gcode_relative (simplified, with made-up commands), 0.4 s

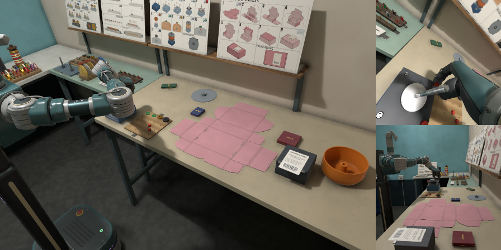R 566 -97 128, 1 0 -100, 99 -11 1, 8, tips 15 35 124, 24 56 126, 6 60 125, -10 43 56, -22 41 51. Base. Camera -198 -1174 834, 60 53 -60, 60 -79 -9

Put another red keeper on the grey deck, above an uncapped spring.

G91 G1 X0.3 Y-0.2 Z-7.5 A0.0 B0.0 C0.0 S0.0
